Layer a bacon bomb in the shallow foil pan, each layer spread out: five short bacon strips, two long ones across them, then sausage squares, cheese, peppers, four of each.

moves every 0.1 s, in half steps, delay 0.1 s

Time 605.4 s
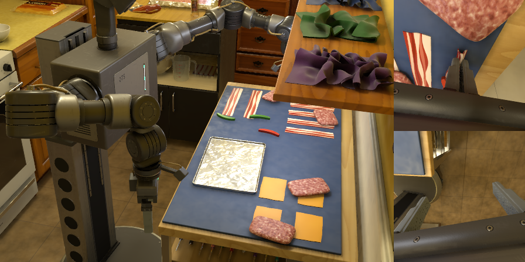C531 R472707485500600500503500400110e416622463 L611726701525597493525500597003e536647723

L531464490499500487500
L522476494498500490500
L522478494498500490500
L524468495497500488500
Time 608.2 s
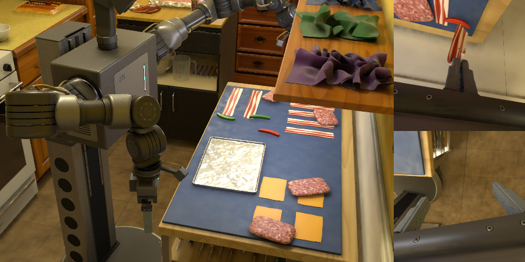C531 R472707484500600500503500400110e416622463 L621687698559579485525500597003e525640734

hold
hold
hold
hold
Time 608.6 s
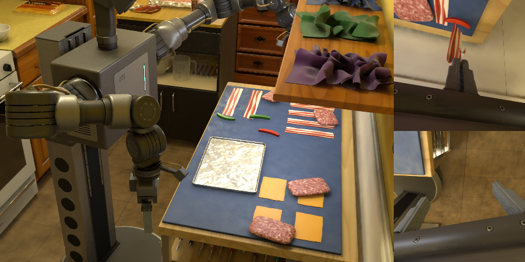C531 R472707484500600500503500400110e416622463 L621687698559579485525500597003e525640734

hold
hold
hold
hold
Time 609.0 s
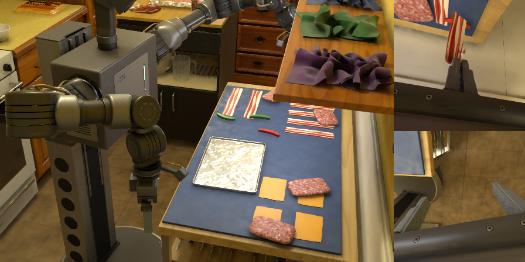C531 R472707484500600500503500400110e416622463 L621687698559579485525500597003e525640734

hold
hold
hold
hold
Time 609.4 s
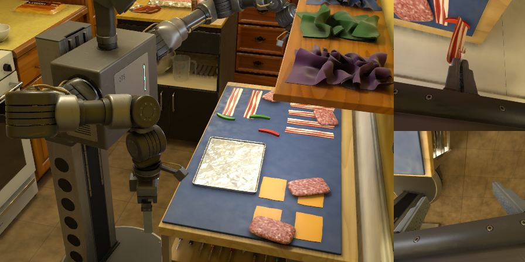C531 R472707484500600500503500400110e416622463 L621687698559579485525500597003e525640734

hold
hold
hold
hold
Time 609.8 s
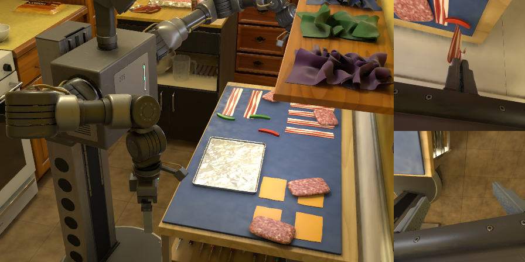C531 R472707484500600500503500400110e416622463 L621687698559579485525500597003e525640734

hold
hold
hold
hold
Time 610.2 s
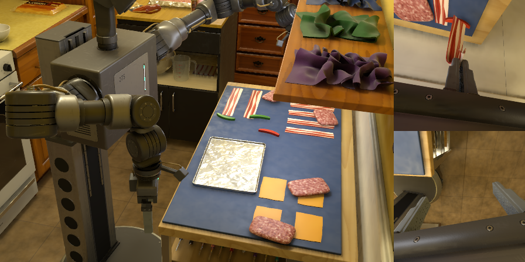C531 R472707484500600500503500400110e416622463 L621687698559579485525500597003e525640734

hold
L494500496502502499500
L486500489504504500500
L475500479507508501500
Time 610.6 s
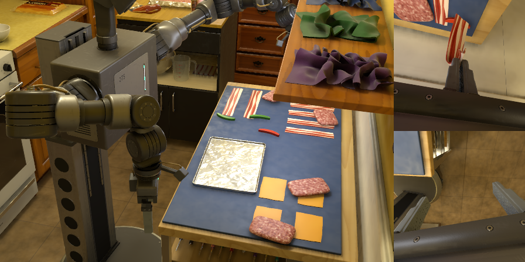C531 R472707484500600500503500400110e416622463 L620687698559579485526500597003e525640734

L463500469512516501500
L446500457518524500500
L433500447522530501500e491486504
L422500437527538501500e493480499
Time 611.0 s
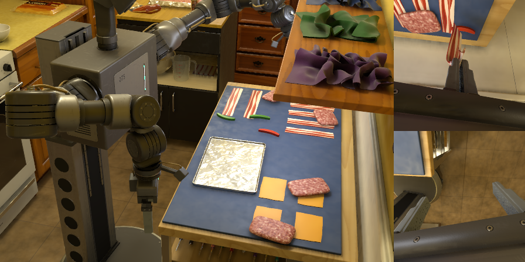C531 R472707484500600500503500400110e417622463 L613687692557581485536492593003e524640735

L414500430532544503500
L411500427535548504500
L412500426533550504500e507460477
L413502428530552503500e502448472
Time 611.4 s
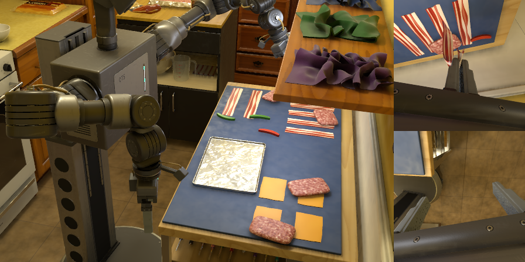C531 R472707485500600500503500400110e416622463 L596687678552584487561473575003e523635733

L411502429530552503500e505444464
L411502429529552506500e506438455
L411502427530552508500e509434443
L411500429530552512500e512438437
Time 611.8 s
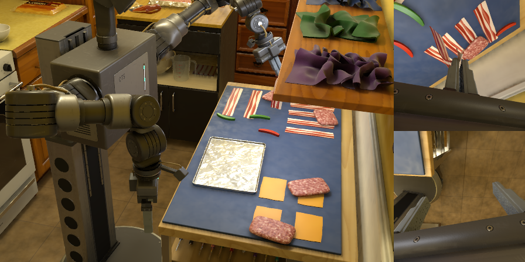C531 R472707485500600500503500400110e417622463 L578687663546588488584462540004e524624726

L411500427527554516500e513444430
L412502426526556517500e513448428
L411502427524558518500e513452423
L411500427522556518500e512456422
